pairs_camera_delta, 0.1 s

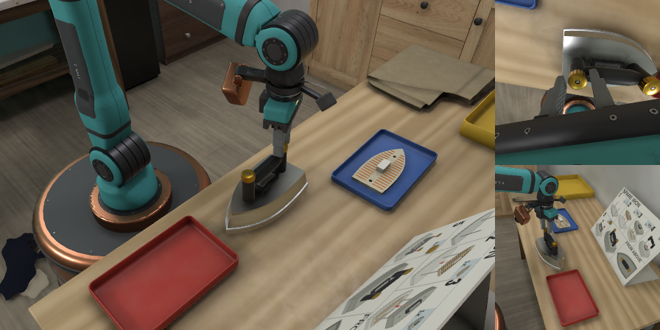R 70 -43 860, 1 74 67, -34 63 -69, 35. Camera 668, -1 -74 -68

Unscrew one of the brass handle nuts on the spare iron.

position x=+0 y=+0 z=+0 rotation rx=+0.0 ry=+0.0 rz=+0.0 grip=-23
